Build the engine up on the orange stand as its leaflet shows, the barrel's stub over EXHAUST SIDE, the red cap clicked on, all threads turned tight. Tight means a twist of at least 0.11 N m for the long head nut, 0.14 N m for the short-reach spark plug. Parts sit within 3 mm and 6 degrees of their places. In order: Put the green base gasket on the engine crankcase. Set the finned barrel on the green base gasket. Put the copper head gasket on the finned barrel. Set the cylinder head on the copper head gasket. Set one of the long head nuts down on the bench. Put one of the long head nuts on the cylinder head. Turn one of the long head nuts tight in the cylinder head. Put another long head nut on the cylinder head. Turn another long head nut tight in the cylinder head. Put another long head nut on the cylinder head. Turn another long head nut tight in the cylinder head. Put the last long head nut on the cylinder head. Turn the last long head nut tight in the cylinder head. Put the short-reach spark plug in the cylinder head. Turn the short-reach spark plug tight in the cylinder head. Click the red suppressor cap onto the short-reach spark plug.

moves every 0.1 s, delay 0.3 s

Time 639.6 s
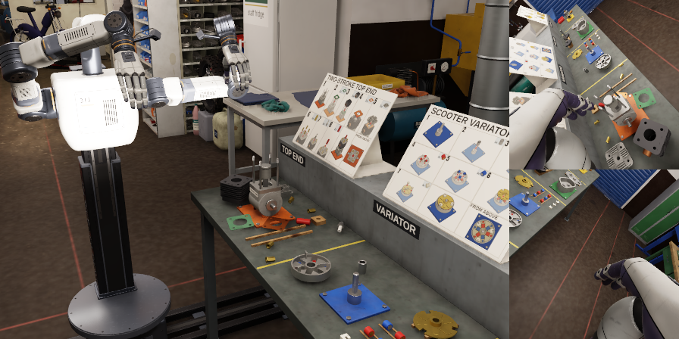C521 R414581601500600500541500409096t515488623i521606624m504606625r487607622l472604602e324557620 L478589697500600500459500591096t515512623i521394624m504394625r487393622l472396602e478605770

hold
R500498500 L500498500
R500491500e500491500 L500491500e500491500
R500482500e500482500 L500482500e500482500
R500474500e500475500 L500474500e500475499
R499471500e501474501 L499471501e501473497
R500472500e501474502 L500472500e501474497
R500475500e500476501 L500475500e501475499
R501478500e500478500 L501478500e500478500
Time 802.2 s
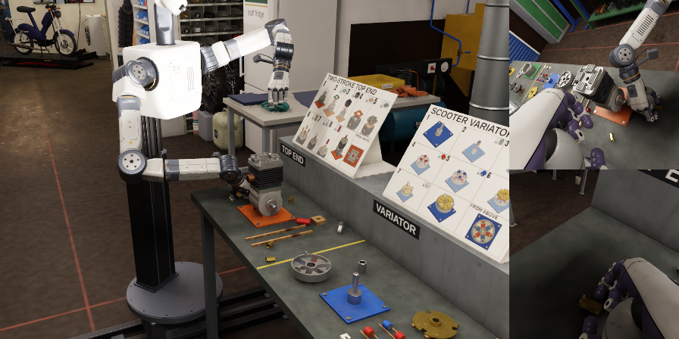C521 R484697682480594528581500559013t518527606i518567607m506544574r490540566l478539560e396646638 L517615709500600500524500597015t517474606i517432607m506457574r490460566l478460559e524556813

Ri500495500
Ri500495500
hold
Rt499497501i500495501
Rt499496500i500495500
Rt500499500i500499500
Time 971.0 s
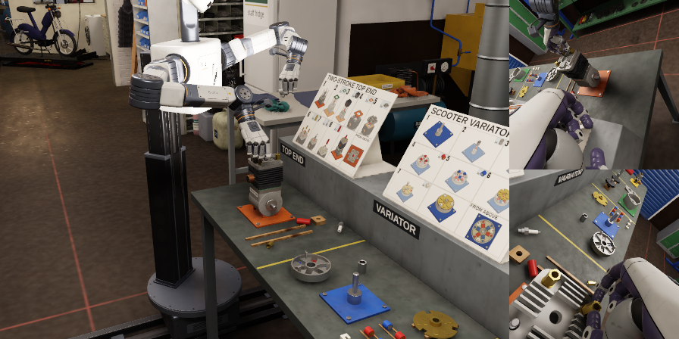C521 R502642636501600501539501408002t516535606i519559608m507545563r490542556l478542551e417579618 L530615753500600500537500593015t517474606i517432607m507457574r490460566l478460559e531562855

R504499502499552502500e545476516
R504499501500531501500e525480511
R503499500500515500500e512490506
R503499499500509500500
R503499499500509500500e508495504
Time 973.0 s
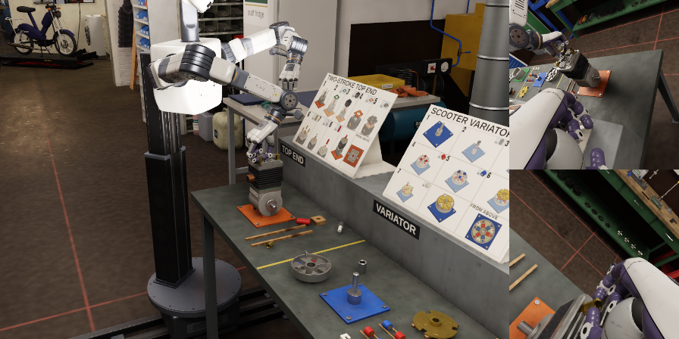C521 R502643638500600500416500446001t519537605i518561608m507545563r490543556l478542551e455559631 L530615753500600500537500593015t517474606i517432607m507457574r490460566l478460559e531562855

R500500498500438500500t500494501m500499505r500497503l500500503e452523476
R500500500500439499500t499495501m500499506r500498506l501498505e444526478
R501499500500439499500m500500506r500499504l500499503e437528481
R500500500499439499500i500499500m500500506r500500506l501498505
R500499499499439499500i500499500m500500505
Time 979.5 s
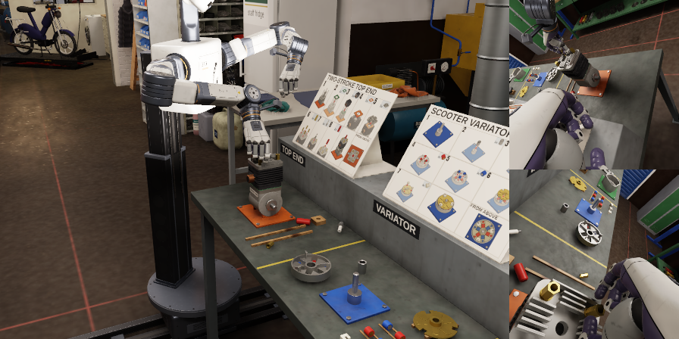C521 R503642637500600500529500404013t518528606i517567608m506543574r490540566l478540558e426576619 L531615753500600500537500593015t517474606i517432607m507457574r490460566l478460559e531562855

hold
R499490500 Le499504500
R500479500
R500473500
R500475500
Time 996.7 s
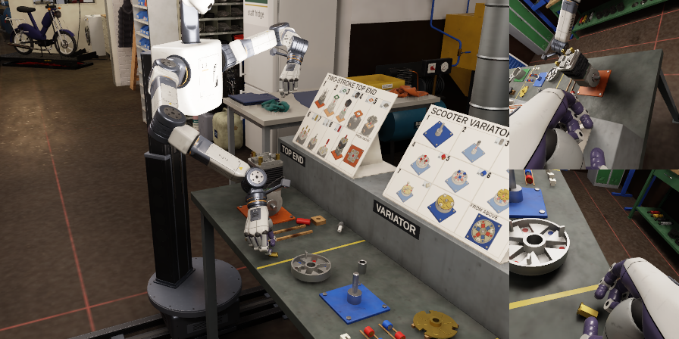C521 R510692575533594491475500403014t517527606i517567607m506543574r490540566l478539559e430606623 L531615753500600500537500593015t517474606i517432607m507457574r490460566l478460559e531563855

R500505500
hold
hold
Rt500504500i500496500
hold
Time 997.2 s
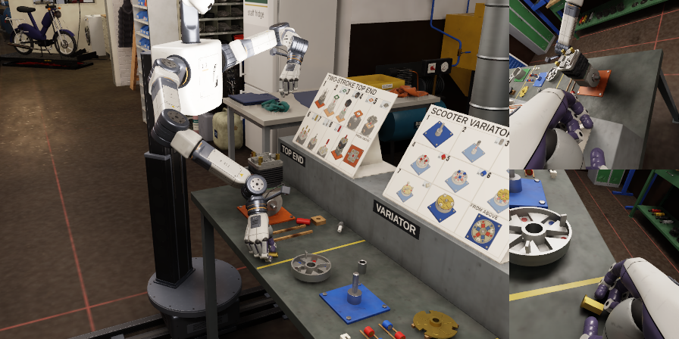C521 R510697575534594491475500403013t517527606i517567607m506543574r490540566l478539559e432609624 L531615753500600500537500593015t517474606i517432607m507457574r490460566l478460559e531563855

Ri500495501
Rt500503500i500495500
hold
Rt500502501i501495500
Rt500502500i500495500
Rt500503500
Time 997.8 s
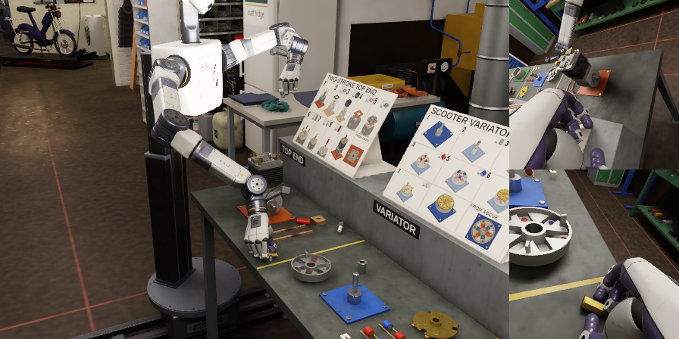C521 R510697575533594491475500403007t517531606i518562608m506543574r490540566l478539559e432609624 L531615753500600500537500593015t517474606i517432607m507457574r490460566l478460559e531563855

Rt500500499i500499499m500500499r500500499
Rt500502498i500498498m500500497r500500497l501500498
hold
Rt500504499i500496499m500500497r500500497l501500497
Rm500500497r500500497
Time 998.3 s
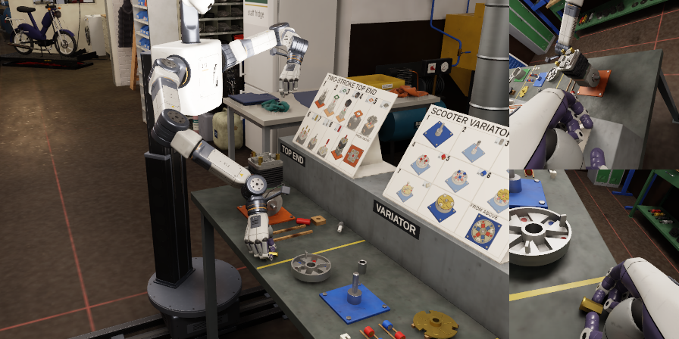C521 R510697575533594491475500403003t517533606i518558608m506543574r490540566l478539559e432609624 L531615753500600500537500593015t517474606i517432607m507457574r490460566l478460559e531563855

hold
Rm500500497r500500497l500500498
hold
R500499500m500500497r500500497l500500498
R500495500
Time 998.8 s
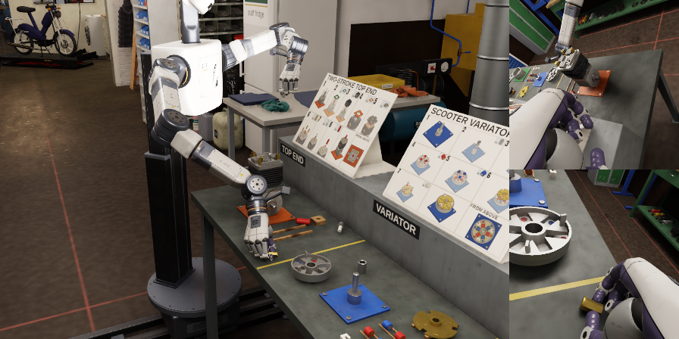C521 R510697575533594491475500403002t518534606i518558608m507543569r490540561l479540555e432609624 L531615753500600500537500593015t517474606i517432607m507457574r490460566l478460559e531563855

R500490500t500502499m500501498r500501498l500501498
R500486500t500501499i500498499r499502500l500501499
R500483500m500500501l500501500
R500478500r500501501l500500502
R500479499m500500502r500500501
R500487500
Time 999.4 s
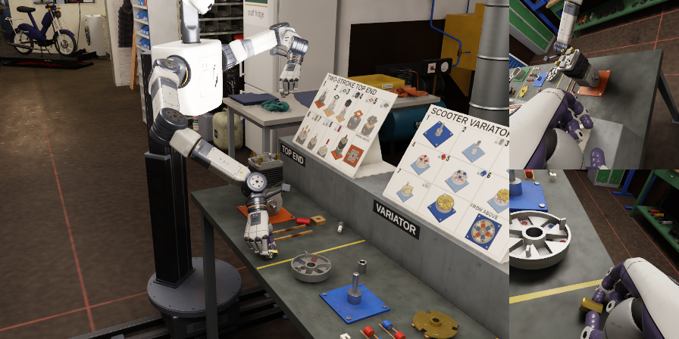C521 R509694575533594491475500403002t517534606i518558608m507544565r490541558l479540553e430608624 L531615753500600500537500593015t517474606i517432607m507457574r490460566l478460559e531563855

hold
hold
R500500499
R500499500500499501500
R500490507501494506500e500489497
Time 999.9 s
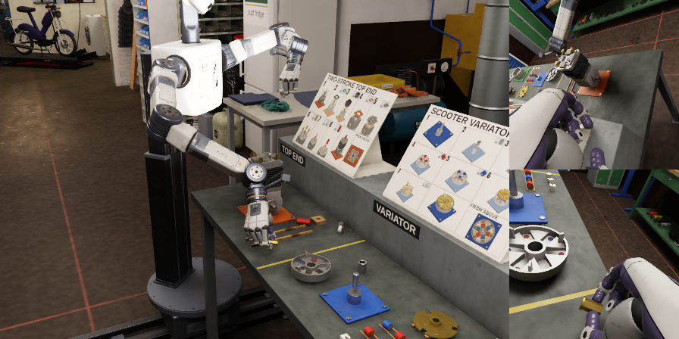C521 R510687575533594491475500403003t517534606i518558608m507544567r490541560l478540554e428605622 L531615753500600500537500593015t517474606i517432607m507457574r490460566l478460559e531563855

R500479517502488511500
R500466526502481518500
R501458534501476523500
R501453538499474525500
R501454539498473526500 L500500500
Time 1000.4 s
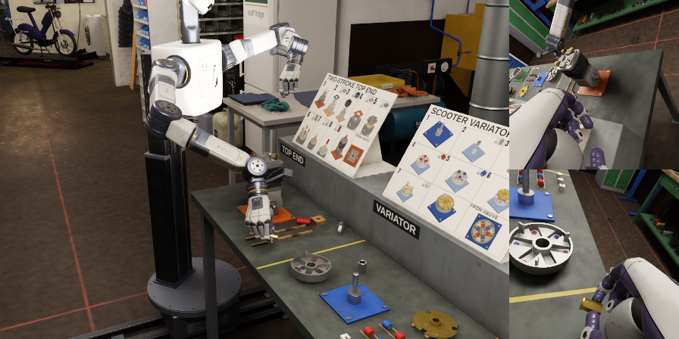C521 R509682579525597496485499401003t517534606i518558608m507544567r490541560l478540554e427601621 L531615753500600500537500593015t517474606i517432607m507457574r490460566l478460559e531563855

R501455540495473526500i501496498
R501454540493473526500e512479500
R501455541491473524500t501503499i501495498m500500499r500500499l501500499e512477500
R500455542489473523500m500500498r500501498
R499457543486473522500l500501498
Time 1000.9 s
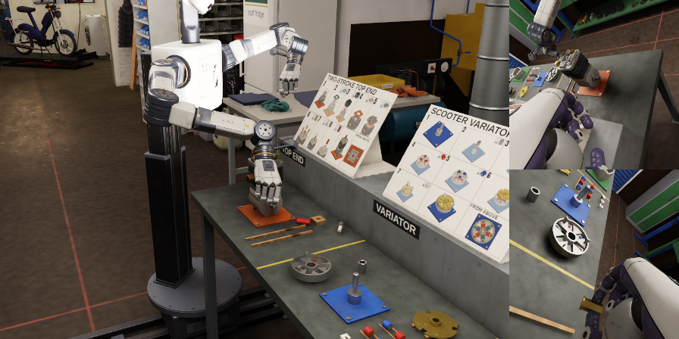C521 R508660597485599493529498404003t517534606i518558608m507544567r490541560l478540554e427591620 L531615753500600500537500593015t517474606i517432607m507457574r490460566l478460559e531563855

R499457544484474521500m500500498
R501464546482474520500t500504498
R501472548481474518500e528484508
R503483551479473516500e533487510
R504493554478473514500e541492515
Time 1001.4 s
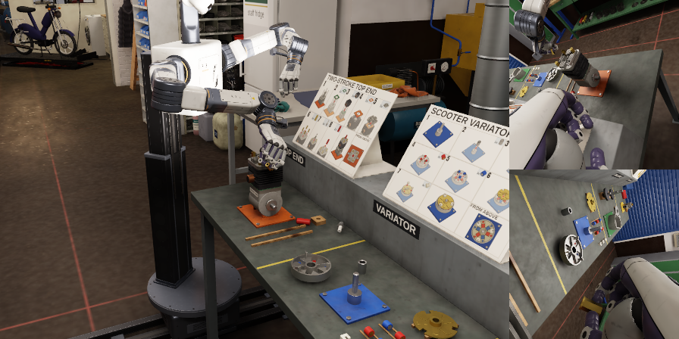C521 R507638616461583460568497427002t518533606i519557608m507544565r490542558l478541553e433582620 L531615753500600500537500593015t517474606i517432607m507457574r490460566l478460559e531563855

R506504558477474512500e549500519
R507513558477475509500e555502525
R507515552480478507500e558491533
R505512539484483504500e554475538
R503507522490490502500e537476530
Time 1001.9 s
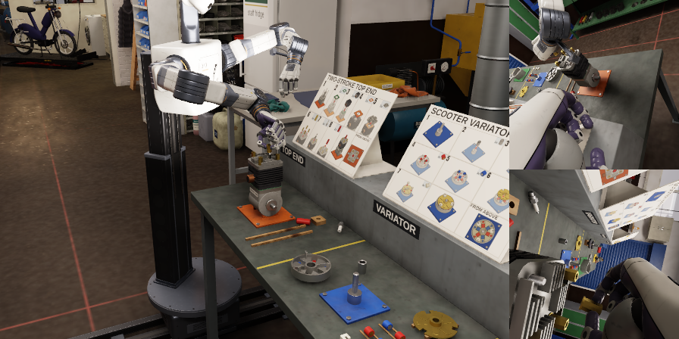C521 R509632640472552419594497465002t518534606i519557608m507544565r490542558l478541552e450577626 L531615753500600500537500593015t517474606i517432607m507457574r490460566l478460559e531563855

hold
hold
R499500498t500502499i500497499
Rm500500501r500500501l501499501
Rm500500502r500499502
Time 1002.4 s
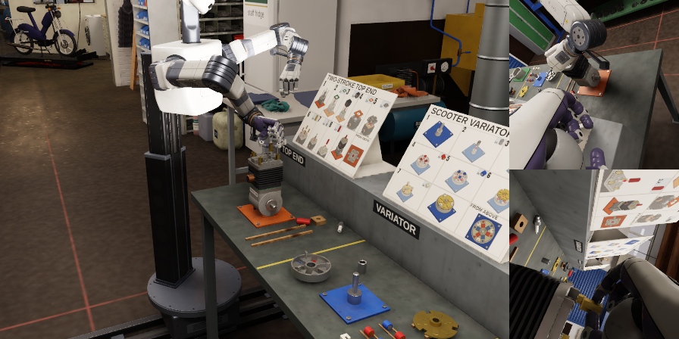C521 R512635654488533406599497486002t518534606i519557608m507544565r490542558l478541552e471570639 L531615754500600500537500593015t517474606i517432607m507457574r490460566l478460559e531563855

Rm500500503l501499502
R501500502
hold
hold
hold
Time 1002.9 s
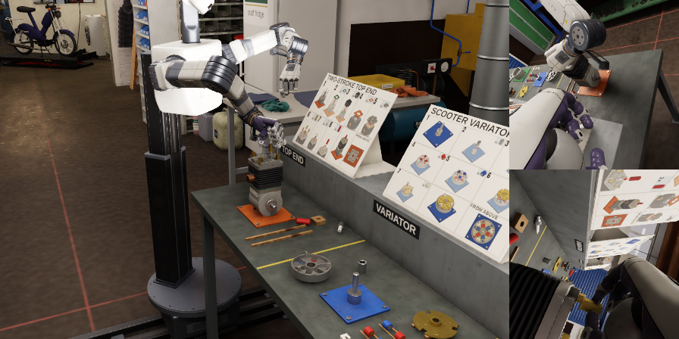C521 R511635653487534407599497486003t518533607i518558608m507544567r490541560l479540554e470570639 L531615753500600500537500593015t517474606i517432607m507457574r490460566l478460559e531563855

hold
R499502500498500501500e505497505
R498505500497500502500e508497508
R499506500e508498508
R499506500
R500505500
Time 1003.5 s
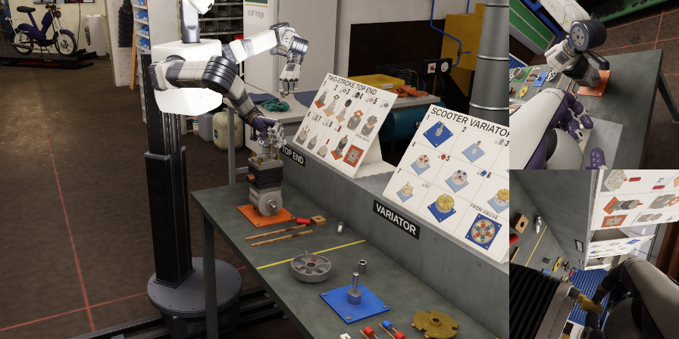C521 R511636654487533406599497486003t518533607i518558608m507544568r490541560l479540554e471570640 L531615753500600500537500593015t517474606i517432607m507457574r490460566l478460559e531563855

R499505500
R500503500
Rt500502499i500498499
Rt500501500i500499500
Rt500499500i500501500
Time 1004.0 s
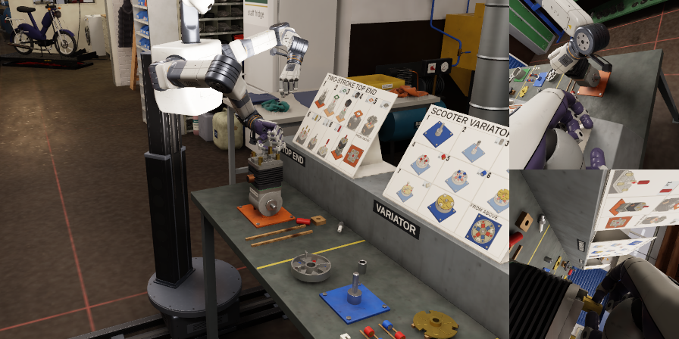C521 R511638654487531406599498486003t518533607i518558608m507544568r490541560l479540554e473571642 L531615753500600500537500593015t517474606i517432607m507457574r490460566l478460559e531563855

Rt500497500i500503500
Rt500495500i499505500
Rt500493501i499508499m500500503r500500502l500500502
Rt500497500i499505500m500499505l500499504
Rt500500499i500503499l500499504
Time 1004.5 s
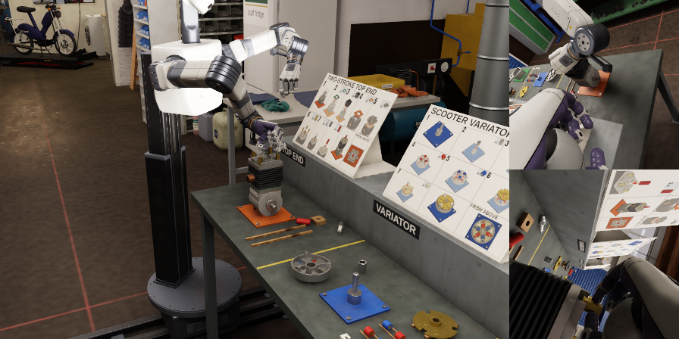C521 R511639654487531406599498486005t518532607i518559608m507544568r490541560l479540554e473571642 L531615753500600500537500593015t517474606i517432607m507457574r490460566l478460559e531563855

Rm500500503r500500502
Rm500500502r500500502l500500502
Rr500500502
Rr500500502
hold
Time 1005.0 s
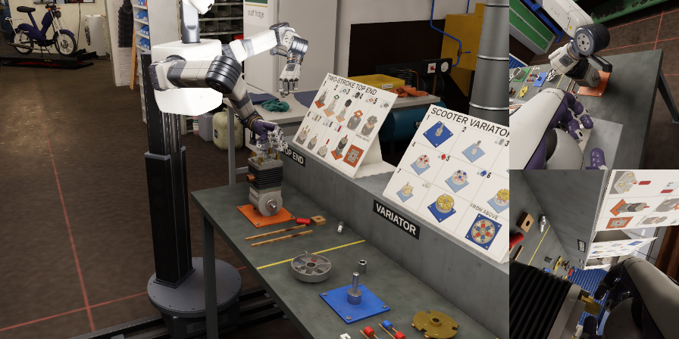C521 R511639654487531406599498486012t518528606i518566608m507543573r490541562l479539558e473571642 L531615753500600500537500593015t517474606i517432607m507457574r490460566l478460559e531563855

Rr500499501
Rr500499501
hold
R499500499
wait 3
R500500499510491499500
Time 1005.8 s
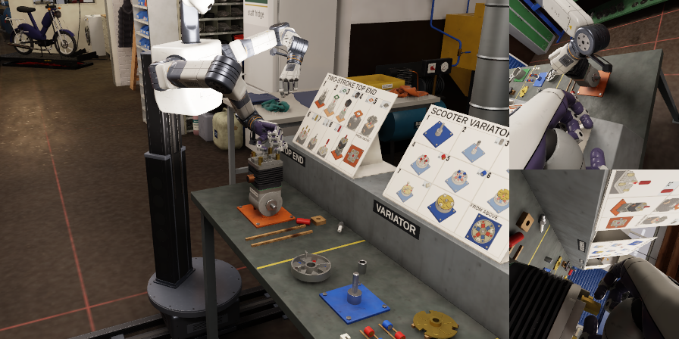C521 R511639653487531406599498486012t518528606i518566607m507543574r490540566l478539560e473571642 L531615753500600500537500593015t517474606i517432607m507457574r490460566l478460559e531563855

R500499498520482499500
R499498498526474501500i500499500e425485454
R498498499526470503500
R498498499525467505500e394505459
R500498500523465506500e392519470
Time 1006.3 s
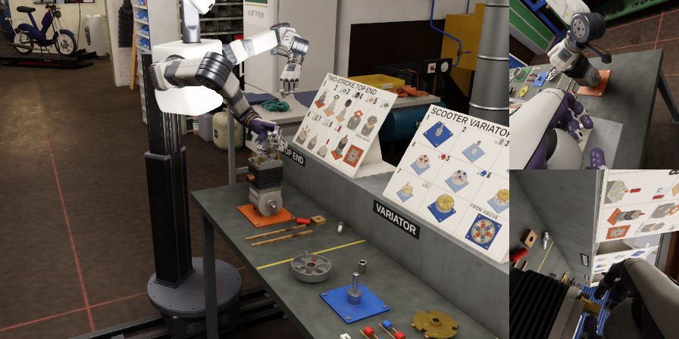C521 R512639653500546411600499500012t518528606i518566607m507543574r490540566l478539560e466567636 L531615753499600500537500593015t517474606i517432607m507457574r490460566l478460559e531563855

R500499500519466507500e406524482
R501498500515469507500e433516493
R501498500513472507500
R502498501511475507500
R502498500509480506500
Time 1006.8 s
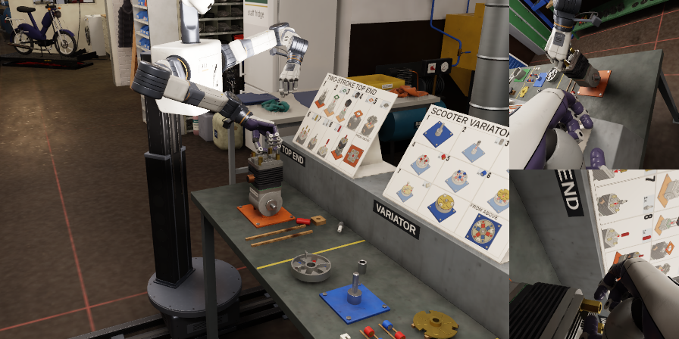C521 R512640654533575443586501550011t518528606i518565607m507543574r490540566l478539560e421570619 L530615753500600500537500593015t517474606i517432607m507457574r490460566l478460559e531563855

R502499500506484505500e503479504
R501500499504486505500e505483503
R501500499503487505500
R501499499503487505500
R501500499504486505500
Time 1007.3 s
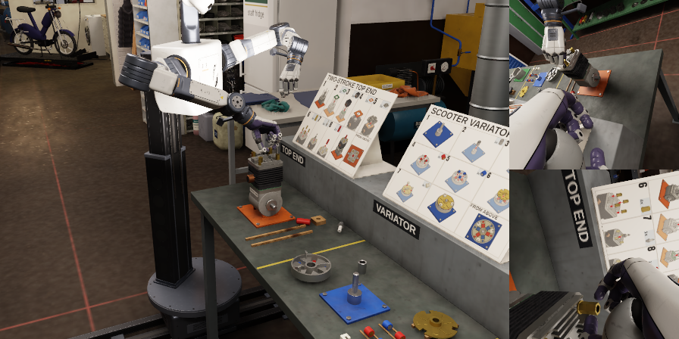C521 R513640655540586468563500577011t518528606i518565607m507543574r490540566l478539560e412565620 L531615753500600500537500593015t517474606i517432607m507457574r490460566l478460559e531563855

R501500500504482506500e502525495
R500501500504474510500
R500500500504467512500
R501500502504459514500
R502500502502453516500
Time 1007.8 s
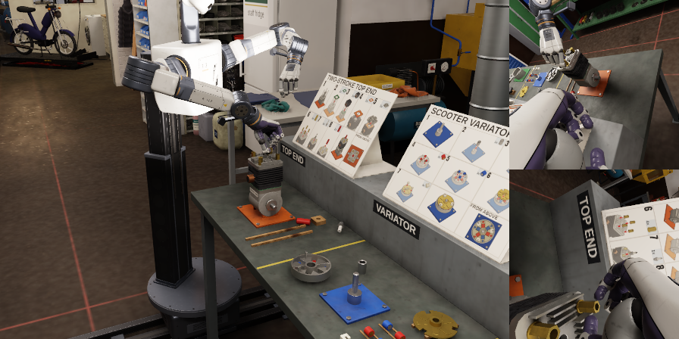C521 R513640655538591482542500591011t518528606i518565607m507543574r490540566l478539560e414566620 L531615753500600500537500593015t517474606i517432607m507457574r490460566l478460559e531563855

R502501503498448516500e571498513
R502501502495445515500
R501501502493445513500e571492526
R500501501492444511500t500502500i500498500
R499501501491443508500t500505500i501496500e553492529
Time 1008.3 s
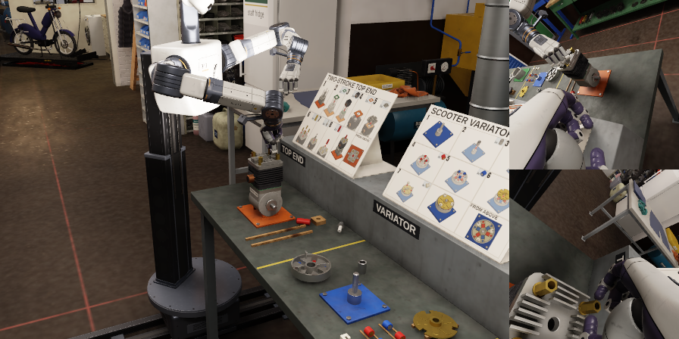C521 R513641657519598506470500595011t518528606i518565607m507543574r490540566l478539560e435571621 L531615753500600500537500593015t517474606i517432607m507457574r490460566l478460559e531563855

R499502500491442505500i501496500
R500501500493457502500i501496500e526493518
R500501499496477501500t500502500i500496500
Ri499500500
Rt500498500i500499499
